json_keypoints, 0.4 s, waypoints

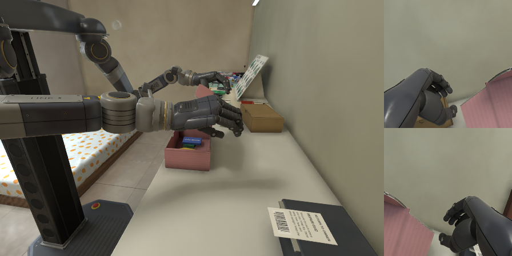R 648 -170 971, 62 41 -67, 74 -3 67, 25, tips 15 27 124, 21 67 125, 4 67 125, -13 68 122, -28 70 109. L 627 176 972, 65 -36 -67, -74 -13 -66, 26, tips 15 -26 124, 21 -67 125, 4 -67 125, -12 -68 122, -27 -70 109. Base. Camera 636 -590 1149, -15 91 -39, 99 17 1
{"right": {"points": [572.8, -218.6, 1051.4, 630.7, -168.9, 956.0, 664.3, -170.4, 986.4], "thumb": [14.7, 26.8, 124.2], "index": [20.7, 67.3, 125.3], "middle": [4.4, 66.9, 125.0], "ring": [-12.6, 68.2, 121.6], "little": [-27.5, 70.0, 109.4]}, "left": {"points": [549.0, 218.9, 1052.4, 610.4, 172.9, 957.3, 644.3, 178.8, 987.3], "thumb": [14.9, -26.4, 123.9], "index": [20.7, -66.9, 125.0], "middle": [4.1, -67.3, 125.4], "ring": [-12.4, -67.9, 121.9], "little": [-27.5, -69.9, 109.3]}, "base": [0.0, 0.0, 0.000]}

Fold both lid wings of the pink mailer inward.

{"right": {"points": [572.2, -218.4, 1051.7, 630.1, -168.8, 956.3, 663.8, -170.2, 986.8], "thumb": [14.8, 26.4, 124.2], "index": [20.6, 67.5, 125.4], "ring": [-12.6, 68.1, 121.7], "little": [-27.7, 69.4, 109.4]}, "left": {"points": [548.4, 214.7, 1052.8, 611.1, 171.7, 957.2, 644.3, 177.2, 987.2], "thumb": [14.8, -26.5, 123.9], "index": [20.7, -67.0, 125.0], "middle": [4.1, -67.5, 125.5], "ring": [-12.4, -68.0, 121.9], "little": [-27.6, -70.0, 109.3]}}
